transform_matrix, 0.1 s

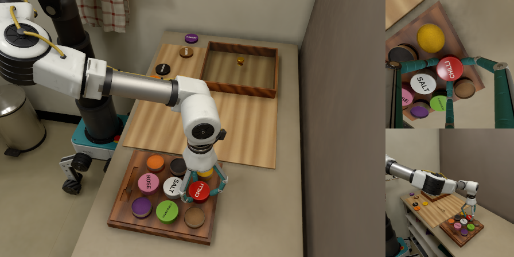R 582 -517 62, 1 -4 -100, 48 -88 4, 55, tips 0 -33 197, 28 18 198, -31 18 199. Base. Camera 650 -949 870, -12 62 -78, 98 19 -1
matrix: 0.876 0.482 0.010 0.582 0.482 -0.875 -0.036 -0.517 -0.009 0.036 -0.999 0.062; gripper: 0.055; thumb: 0.000 -0.033 0.197; index: 0.028 0.018 0.198; middle: -0.031 0.018 0.199
base: 0.000 0.000 0.000

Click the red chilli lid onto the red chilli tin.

matrix: 0.876 0.483 0.010 0.582 0.483 -0.875 -0.036 -0.517 -0.008 0.036 -0.999 0.062; gripper: 0.056; thumb: 0.000 -0.034 0.197; index: 0.029 0.019 0.198; middle: -0.032 0.019 0.199
